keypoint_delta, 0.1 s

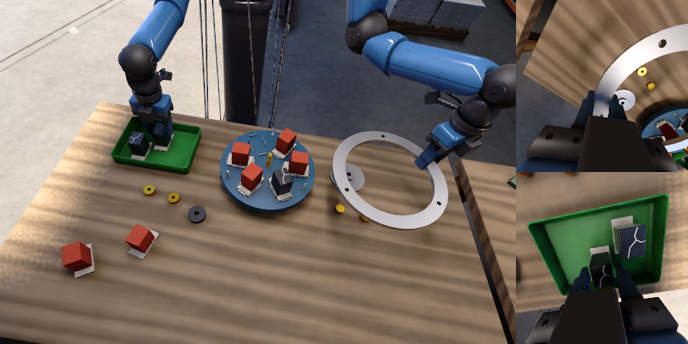R -240 610 531, 0 100 -2, -99 0 14, 47. L 457 496 380, 0 100 0, -93 0 -38, 29. Base. Camera 673, 7 83 55, 100 -8 0

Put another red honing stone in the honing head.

R500483501 L502498501505499502485501494 B500500500
